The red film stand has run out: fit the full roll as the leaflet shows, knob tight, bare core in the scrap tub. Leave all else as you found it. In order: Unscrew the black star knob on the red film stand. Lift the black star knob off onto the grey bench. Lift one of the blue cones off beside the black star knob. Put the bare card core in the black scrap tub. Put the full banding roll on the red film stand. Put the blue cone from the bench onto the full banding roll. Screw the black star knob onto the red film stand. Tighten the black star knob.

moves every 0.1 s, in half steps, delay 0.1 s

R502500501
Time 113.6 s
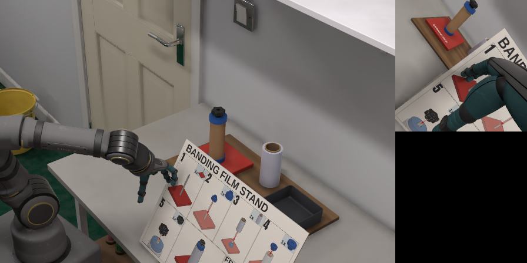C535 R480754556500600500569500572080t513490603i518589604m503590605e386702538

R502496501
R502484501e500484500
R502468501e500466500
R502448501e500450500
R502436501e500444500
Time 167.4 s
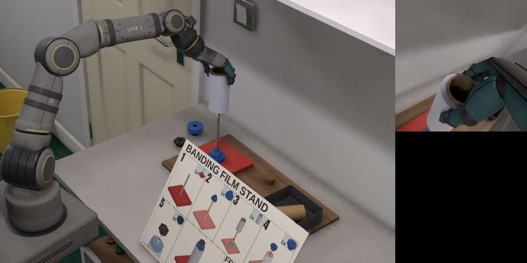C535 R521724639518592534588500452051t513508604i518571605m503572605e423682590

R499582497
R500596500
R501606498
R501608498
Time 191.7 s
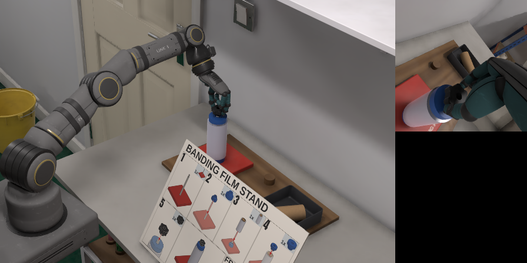C535 R521750639500600500569500428016t513519605i512558605m505538553e445712602

R530500490500448500500t500499500i500502500
R531500500498428499500i500504500
R527500510498418499500t500504499i500504500
R529500522498414499500t500504499i500508500m500499503
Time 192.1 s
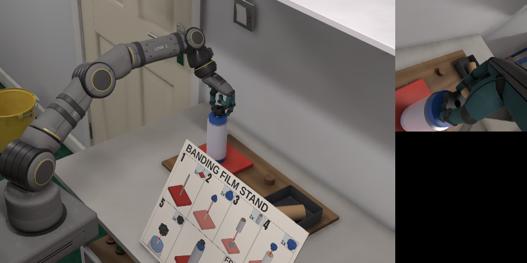C535 R524750639499600500583501445028t513508605i512559605m505538553e441703600

R533500530501414498500t500500499i500512500m500500505
R540500530501414498500t500497500i500514500m500500505
R541500521501414498500t499498500m500500505
R535500505501414498500t499499500m500500504
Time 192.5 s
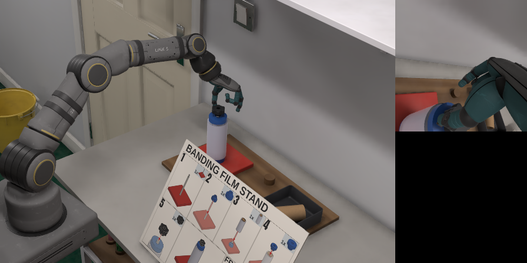C535 R529750643499600500599501490039t514502604i512571606m505537557e440697596

R527500491501414498500m500499504
R511498479501414498500t494503500
R496500469500418500500t490502500
R479502466500440500500t485498500
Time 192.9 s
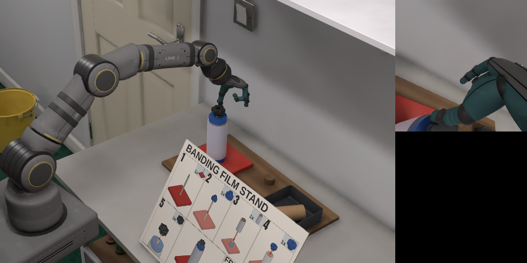C535 R533750645500600500593500536039t525505604i512576605m505536562e446694587

R464504471t484488500
R452504490t488483499
R453500511t494485498
R463500529t498489498
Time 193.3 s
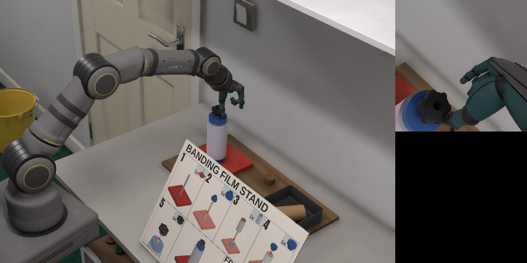C535 R529750640500600500581500558038t508506605i512576605m505536562e446689579

R474500538500498500500t503493499
R493500542t505498500
R509500539t506503501
R526500530t507506502
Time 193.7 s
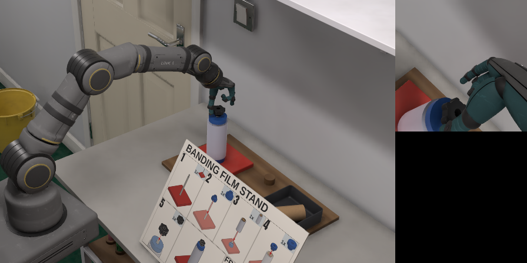C535 R524750645500600500580500559049t506495603i512576605m505536562e443688581

R538500519t506509502
R545500499t504510502
R545500481t501511501
R536502464t498510501
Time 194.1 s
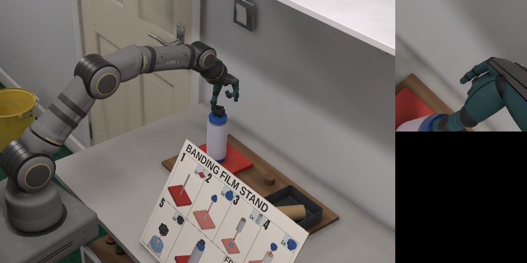C535 R528750650500600500580500560046t517497604i512576605m505536562e447693584

R523502451
R504504448t491501500
R487504452t489495500
R469504467t489488499
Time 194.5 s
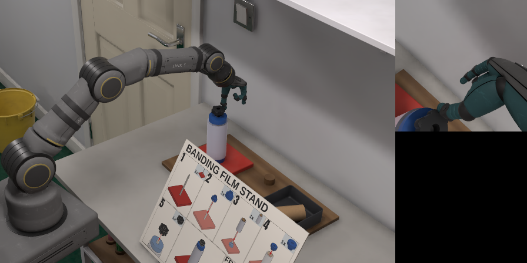C535 R532750644500600500581500559028t520516605i512576605m505536562e449693582

R457502485t493484499
R455502508t497485498
R461500525t501487499
R474500538t504490499
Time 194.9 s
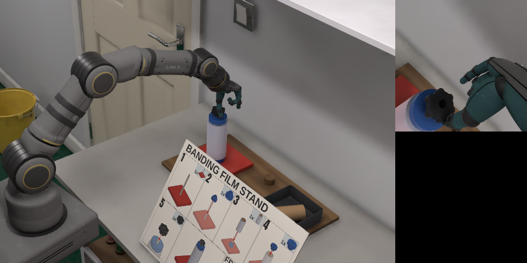C535 R527750640500600500580500559038t506505604i512576605m505536562e445688579

R489500545t506494500
R507500542t507498501
R522500532t507502501
R537500516t506505501
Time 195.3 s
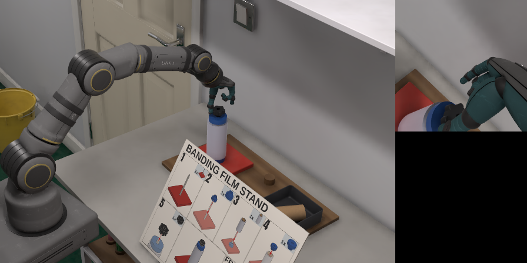C535 R524750647500600500580500560049t509494603i512576605m505536562e444689582

R542502500t504508501
R542502481t502508501
R536502464t498508500
R525502452t493507500
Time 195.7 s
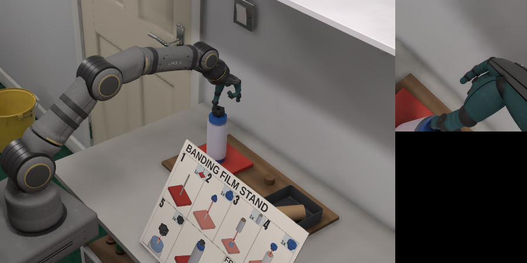C535 R529750649499600500580500559045t521498604i512576605m505536562e448694584

R509502447t490504500
R491504450t487498500
R470506461t485490500
R458506481t487485500
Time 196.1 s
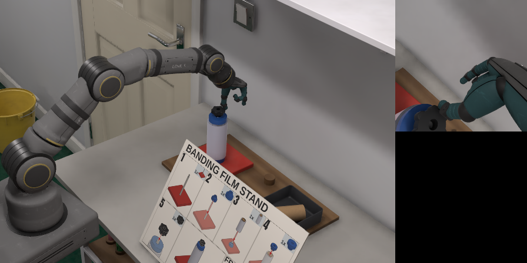C535 R532750643500600500581500559025t520518603i512576605m505536562e448692581

R453504504t493483500
R459502524t498486499
R470502538t503490500
R487500544t506495500
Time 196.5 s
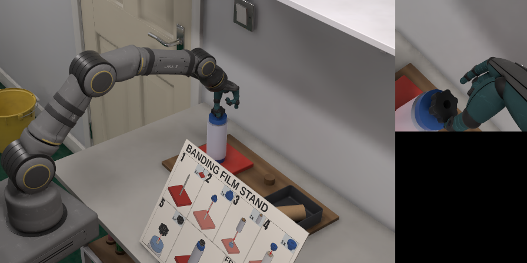C535 R526751641500600500580500560041t504503603i512576605m505536562e444687579

R503500544t508499501
R523500535t509503501
R537502520t507506501
R544502501t505508500
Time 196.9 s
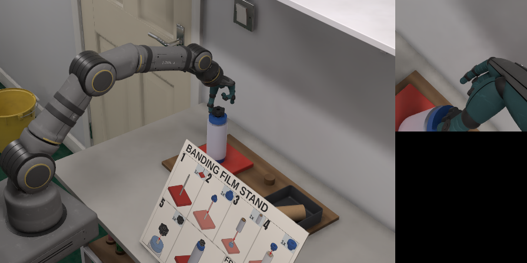C535 R525751648500600500580500560048t511495603i512576605m505536562e445690583

R544502482t503507500
R533502469500488500500t498506500
R521502459500476500500t494504500
R501502456500466500500
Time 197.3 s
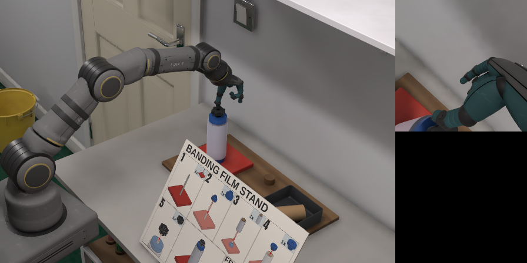C535 R531751648500600500580500560039t523504603i512576605m505536562e449695584

R481504458500462500500t490496501
R461506471500460500500t489489501
R445506490500460500500t494483501
R444504510501460498500t499483500
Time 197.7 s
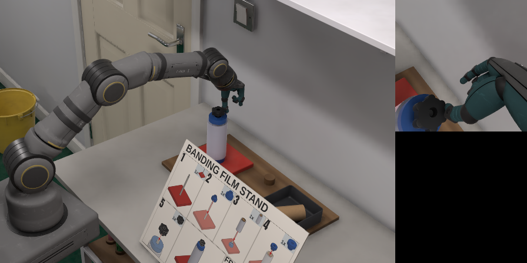C535 R530750642500600500567500574027t512516603i512576605m505536562e451692577

R448502520500462500500t504486499
R454500514500474500500t507492500
R460500501t508497500
R473498483t506501501
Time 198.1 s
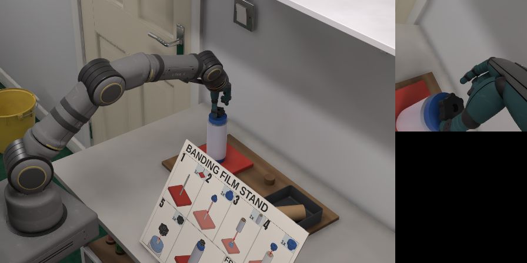C535 R522751644500600500550500587046t509498603i512576605m505536562e450690573

R487500471500498500500t501504501
R506498471t499505501
R516498477
R517498487
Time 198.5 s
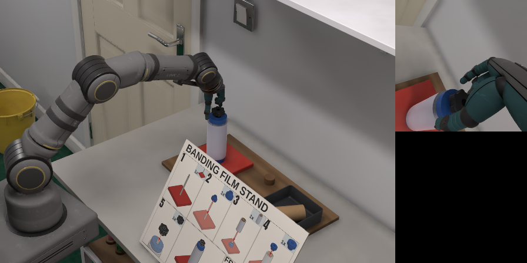C535 R519751641500600500548500587044t514500604i512576605m505536562e448686570

hold
hold
hold
hold
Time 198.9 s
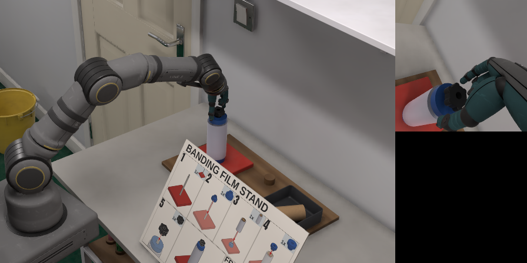C535 R521751639500600500548500588042t513502604i512576605m505536562e449687570

R501500498500494500500t499506500i500496500
R501500498500488500500
R501500498500482500500i501496500
R500500500500482500500t500505500i500496500
R500500500i500495500
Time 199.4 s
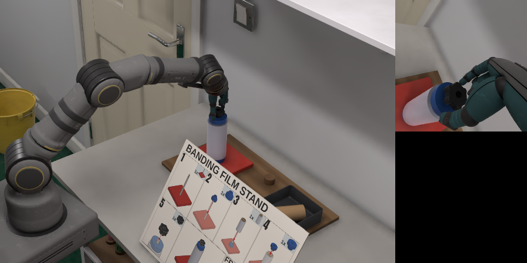C535 R521751639500600500542500591034t512507604i513572605m505536562e450688569

Rt500504500i500495500
Rt500501500i500499500
Rt501506500i501495500
Rt500500501i500501500
Ri500501500
Rt500504500i500496500
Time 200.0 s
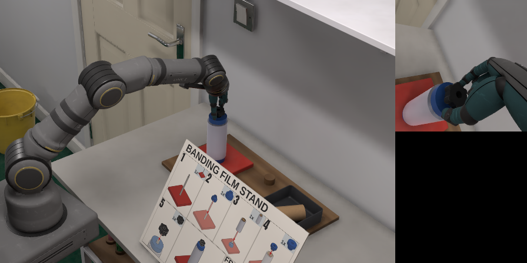C535 R521751639500600500539500592026t513512605i513566605m505536562e451689569

hold
hold
Rt500505500i500494500
Rt500504500i500495500
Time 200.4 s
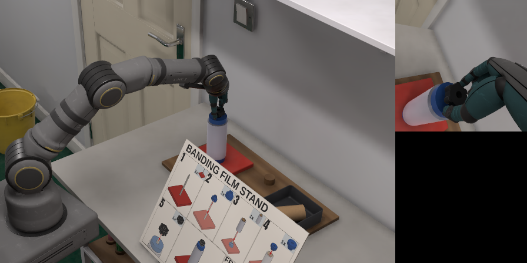C535 R521751639500600500539500592020t513516604i513562606m505536562e451689569

Rt500504500i500499500
Rt500504500
Rt501513497i502485496m500500499
Rt502526491i504470489m500500498
Rt504535484i506461481m500500497
R500500500500512500500i506463482
R500500500500534500500t503529488i505469486m500500497
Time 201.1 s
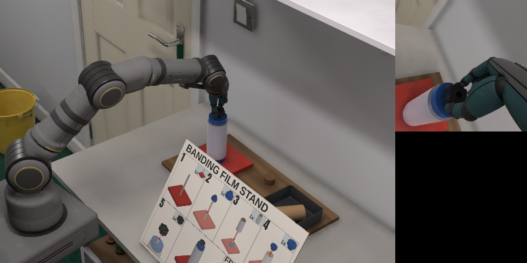C535 R521751639500600500539500592014t513521604i513559605m505536560e451689569

R500500500499564502500t502522492i503476491
R501502498499592502500t501516495i503481495m500500497
R501500498500610500500
R499500497500620500500t502521494i504478493m500500497
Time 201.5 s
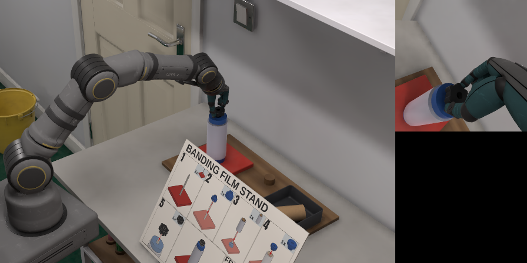C535 R521751639499600499563501577014t513521604i512559605m505536557e445685573

R501500498500622500500t503524492i504473490
R501500498498624499500t503527490i504470488m500500498
R501498498498624496500t504530488i504467485m500501498
R501498498498626496500t505534485i505464483
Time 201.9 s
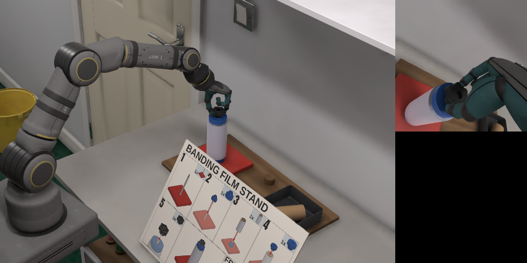C535 R521751639498600501598502521014t512521604i514559605m505536554e435685586

R501498498497616498500t506535483i506463481
R499498497498602499500t507536483
R499500497498574499500i505465482
R498500496
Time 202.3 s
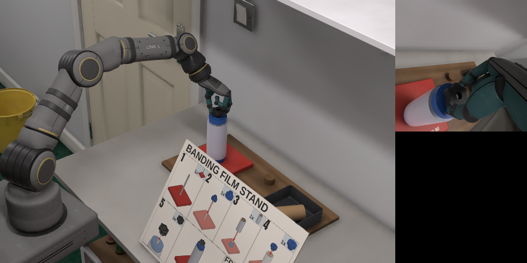C535 R521751639499600500590501456014t508521604i515558605m505537553e435697599

R498498496500518500500
Rt513536483
hold
hold
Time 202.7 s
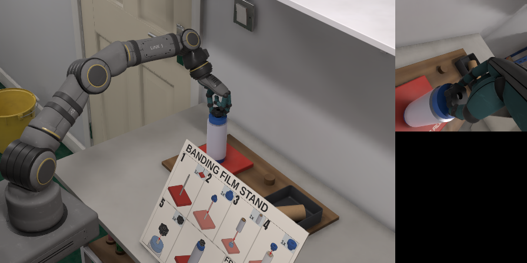C535 R521751640500600500580500440013t506521604i515558605m505537553e438703602

Rt511528490i502472488
R496498495499498502500t504510498i500490498
R496498495499496502500t499500500i500501500
R498498496499490502500t499499500i499501500
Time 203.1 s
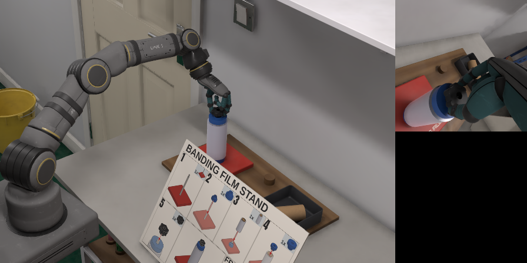C535 R521751639500600500580500440014t507521604i516558606m505537553e438703602

R498498496500472500500t499498500i499501500
R499498494500446500500t500498500i500501500
R500498496502410501500t501493500i499505500m500500501
R499500497502380501500t503487499i498512499m500499505
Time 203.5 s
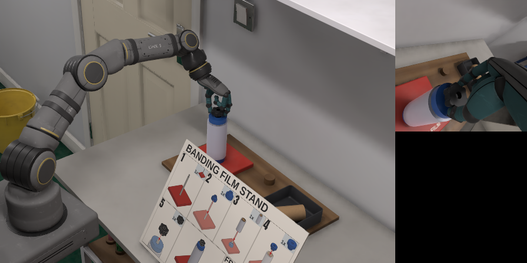C535 R521751639500600500587500451018t507518604i515561606m505537553e436698600

R498502499502360501500t505486499i498513499m500498506
R497500501500354500500t505491500i498507499m500499506
R499496502501368498500t503498501i499501500m500500505
R502494501502390497500t501502501
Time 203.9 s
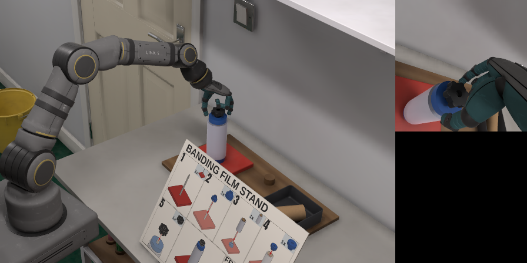C535 R520752639498600499598502519036t511505604i514573605m505536558e434685587

R502492501504428498500
R502494501504462498500m500501501
hold
hold
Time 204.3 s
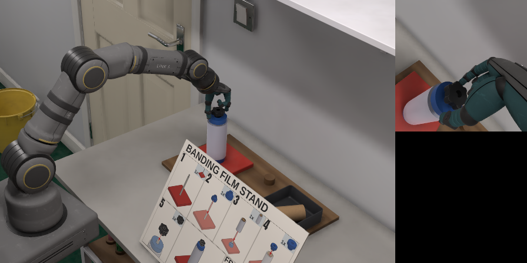C535 R521751639499600499578501563034t512507605i513571605m505536562e441684576

hold
hold
R500500500500496500500t501504500i500496500
R500500500500492500500t501509500i500491500
Rt500501500i499498500
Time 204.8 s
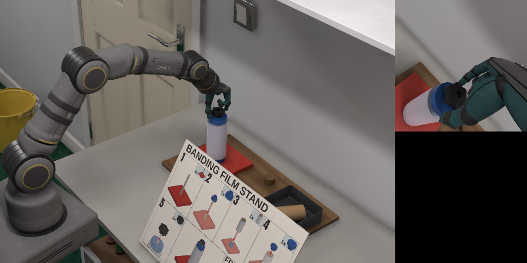C535 R521751639500600500577500564034t512508605i513571605m505537562e441684576

Rt500505500i500495500
R500500500500498500500t500499500i500502500
hold
hold
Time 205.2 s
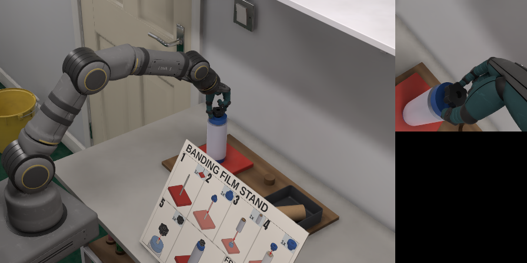C535 R521751639500600500574500567026t513512605i513566606m505537562e442684575

Rt500499500
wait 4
Rt500505500i500495500
hold
Rt500505500i500495500
Rt500505500i500494500
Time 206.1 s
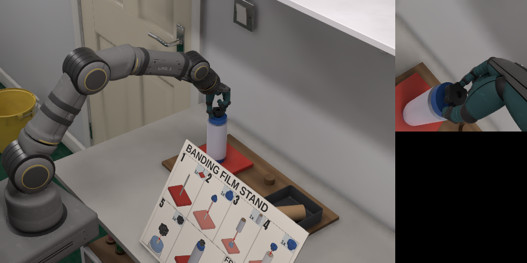C535 R521751639500600500574500567022t513515605i513563606m505537562e442684575

Rt500505500i500495500
Ri500499500
Rt500505500
Rt500507498i501491498
Rt502521493i503476492m500500498
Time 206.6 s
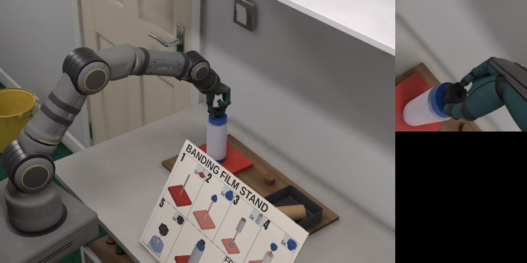C535 R521751639500600500574500567016t513520605i513561606m505537562e442684575

Rt503532486i505464484m500500497
R500500500500514500500t504535484i506462482
R501500498500536500500m500500497
R499502497500568500500t502529488i504469487
R499502497500598500500t503522493i502476492m500500497
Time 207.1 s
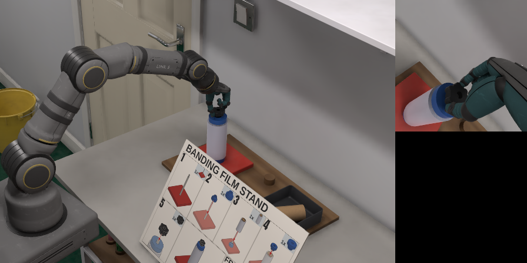C535 R521751639500600500581500559014t511521604i514559605m505537558e440684577

R501500498500618500500t506525491i503473490
R502500497498628499500t510528489i504470487m500500497e471546593
R501500494498624499500t512531487i506466485
R500498493497610498500t515534484i506464482m500500498
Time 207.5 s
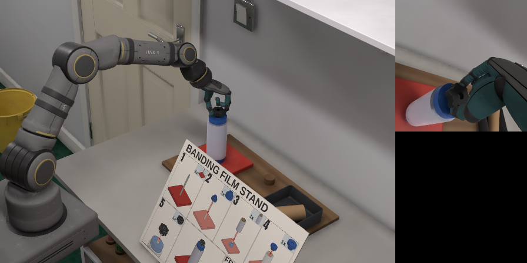C535 R521751640499600501600501500012t504522603i514558605m505537555e433686589

R500498493498582499500t518534484m500500498
R496498491498550499500t520536483i503464481m500501498
Rt523535483i503465481
Rt524536483i503465481
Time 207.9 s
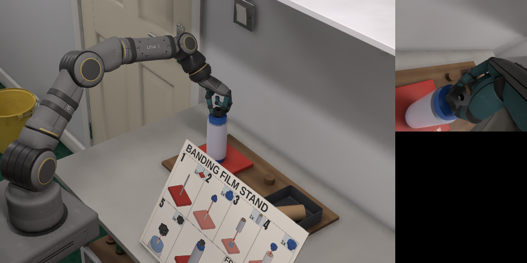C535 R521751640501600501591500459009t498525602i517555605m505538553e434696598

Rt526536482i503465480
Rt527537481i503464480
R496500491498500503500t519530488i501468484
R496500491498484503500t509510499i499489497
R496500491498466503500t500499500i500501500
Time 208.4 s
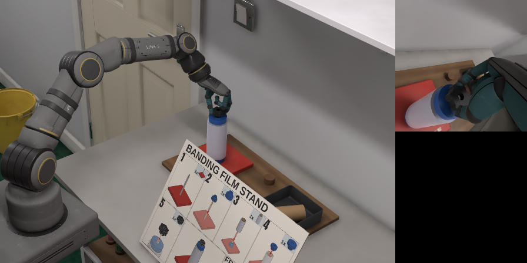C535 R521751640501600501591499458010t498525602i517556605m505538553e434696599

R496498491499448502500t500499500
R498498492499440502500t499499499i500501499
R499492494499444502500t499499499i500501499
R499482494499454502500t501494500i499504500m500500501
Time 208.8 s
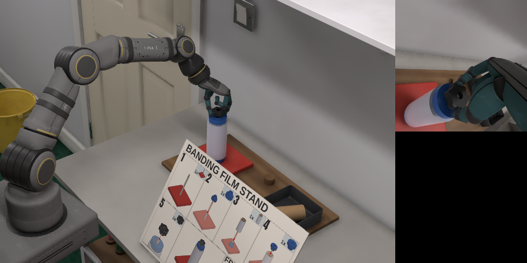C535 R521751639500600500598500481015t499522602i518560606m505538553e433690594

R498456496500468500500t508487501i497511500m500499505
R493430493500476500500t512481502i496519500
R471414478500478500500t510482502i496520500m500500505
R447414460500476500500t507483501i498516499m500500505
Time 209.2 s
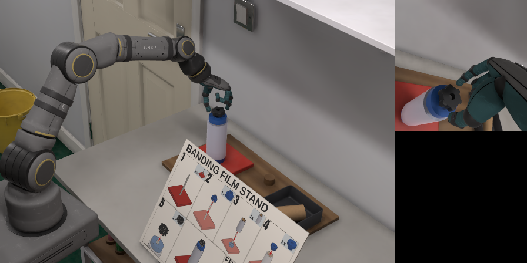C535 R520746639500600500600500503031t505510603i516570606m505537556e432686589

R424424444500474500500t504485499i499511498
R416440439500474500500m500499503
R426456445499478502500t501495499i499503499
R442470457499484502500m500500501
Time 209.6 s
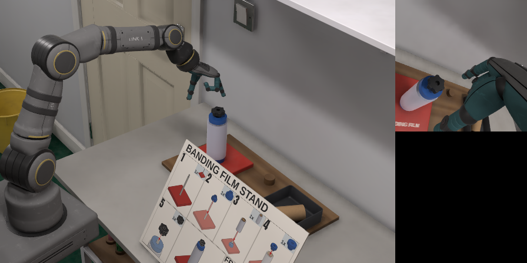C535 R510733631501600500599499517059t512491604i514588604m505537561e423676576

R466482475
R484492488499496502500
hold
hold
